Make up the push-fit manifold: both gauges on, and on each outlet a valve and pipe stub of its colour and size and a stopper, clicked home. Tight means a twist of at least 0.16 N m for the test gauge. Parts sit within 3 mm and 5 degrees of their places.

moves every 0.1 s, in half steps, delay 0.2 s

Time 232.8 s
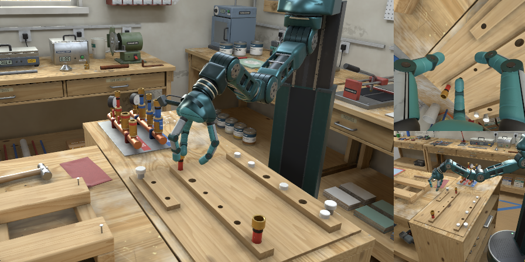C522 R502605463484597481566525571059t500463652i533519652m467519653e556579538

R585522433496478503500
R588524437496480501500
R587524443496480501500
R583524448496482501500
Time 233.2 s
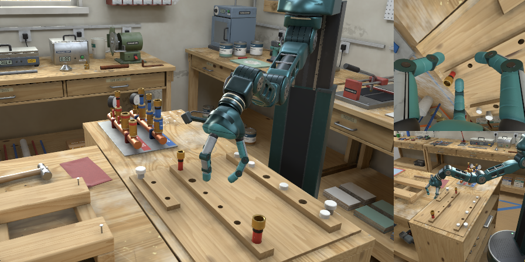C522 R519610449486596476555528579059t500463652i533519652m467519653e564579533

R573522457496484501500
R560518467496488501500
R540514480498492498500
R523512489498496498500
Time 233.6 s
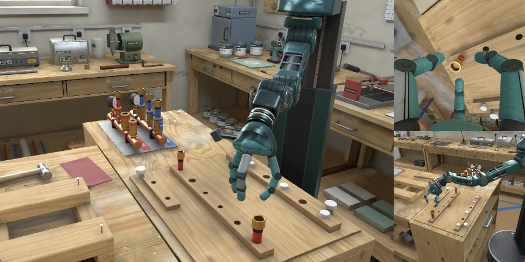C522 R536615438489595472544530585059t500463652i533519652m467519653e572578530

R509506495
hold
hold
hold
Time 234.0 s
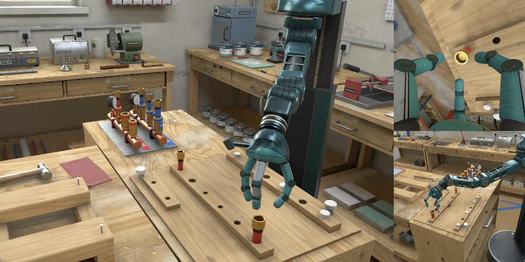C522 R542617435490595470541531586059t500463652i533519652m467519653e575579529

R500486502500504498500
R500472500500510498500
R500464500500512498500
R500470502500510498500
R498482500500506498500
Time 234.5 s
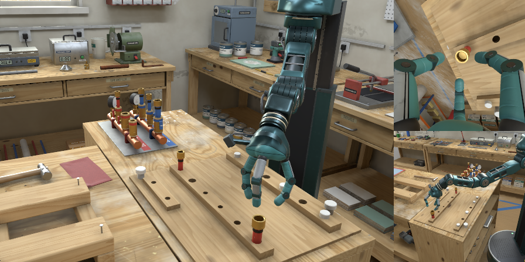C522 R542614435490595470544531584059t500463652i533519652m467519653e575578529

R500494500
hold
hold
R500502500
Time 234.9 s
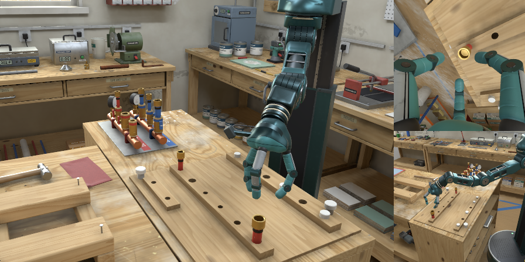C522 R542610435490595471549530582059t500463652i533519652m467519653e575576528

R500510500e500512500
R498524500e500526500
R498534500e500536500
R498530500e500532500
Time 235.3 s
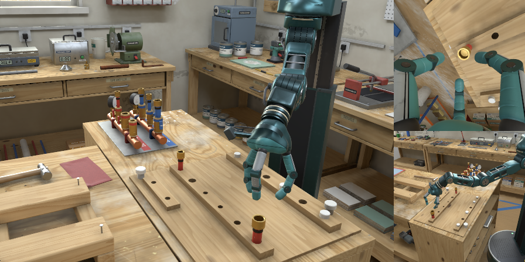C522 R542612435490595471549530582059t500463652i533519652m467519653e575577528

R500516500
hold
hold
hold
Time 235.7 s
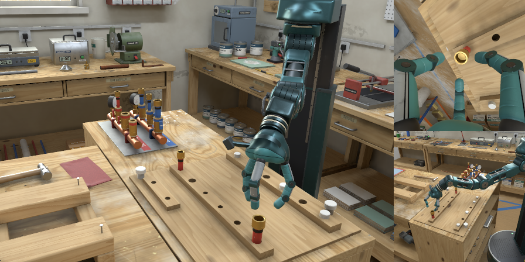C522 R542617435490595471549530582059t500463652i533519652m467519653e575583528

R500502500
Rt500501500i499499500m502499500
R500516498t500504500i496498500m505497500
R499532494
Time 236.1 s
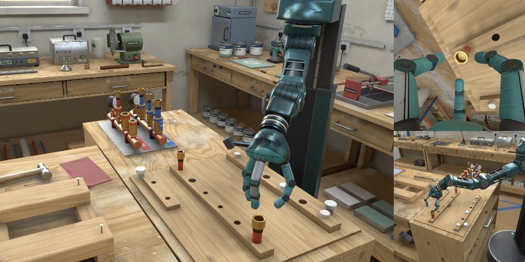C522 R542617435490595471549530582059t500463652i533519652m467519653e575582528

R497546492t500504500i496498500m505497500
R497546492t500504500i496498500m505497500
R497538494t500504500i496498500m505497500
R499528496t500504500i496498500m505497500
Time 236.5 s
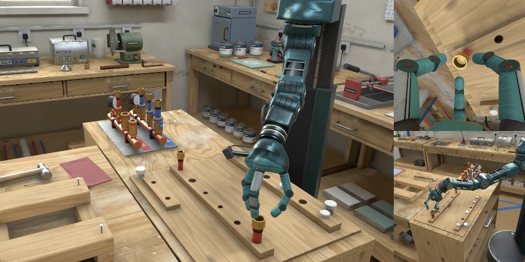C522 R542624434490595471549530582049t500467652i529517652m472516653e575582528

R499514496t500504500i496498500m505497500
R500508498t500504500i496498500m505497500
Rt500504500i496498500m505497500
Rt500504500i496498500m505497500
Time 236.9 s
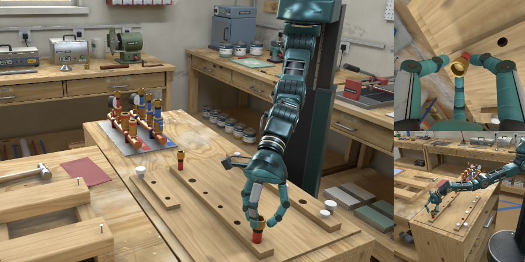C522 R542629433490595471549530582038t500472652i525514652m478513653e575581528

R500502500t500504500i496498500m505497499
Rt500504500i496498500m501499499
Rt500504499i495497498m506496497
Rt500517492i478487487m523487486
Rt500525486i468482478m533481476
